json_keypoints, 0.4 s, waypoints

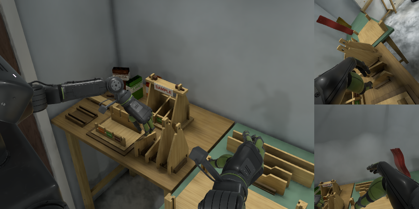R 475 -209 446, 36 76 -55, 92 -18 35, 96, tips 15 -12 123, 21 106 124, 4 106 125, -13 107 122, -28 104 102. L 565 298 113, 18 6 -98, -32 95 0, 20, tips 14 -29 125, 24 -65 125, 6 -64 125, -10 -40 66, -21 -39 60. Base. Camera 5 -589 1027, 47 65 -60, 79 -61 -4
{"right": {"points": [431.6, -299.6, 511.2, 421.4, -198.3, 425.2, 528.0, -219.5, 465.8], "thumb": [14.9, -11.9, 123.1], "index": [21.1, 105.6, 124.2], "middle": [3.9, 106.2, 125.3], "ring": [-12.6, 106.7, 121.6], "little": [-28.1, 104.4, 102.2]}, "left": {"points": [543.7, 291.8, 230.5, 558.9, 317.6, 112.5, 571.6, 279.3, 112.7], "thumb": [14.4, -29.2, 124.6], "index": [24.0, -64.5, 125.0], "middle": [5.8, -64.5, 125.4], "ring": [-10.1, -40.1, 66.1], "little": [-21.4, -39.1, 59.7]}, "base": [0.0, 0.0, 0.000]}

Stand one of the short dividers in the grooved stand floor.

{"right": {"points": [431.3, -299.5, 511.2, 421.2, -198.2, 425.3, 527.8, -219.4, 465.9]}, "left": {"points": [549.8, 298.0, 175.1, 565.1, 322.8, 56.9, 575.0, 283.7, 56.9], "thumb": [14.6, -29.1, 124.5], "index": [24.0, -64.6, 125.0], "middle": [5.8, -64.5, 125.3], "ring": [-10.1, -40.2, 65.5], "little": [-21.2, -39.3, 59.4]}}
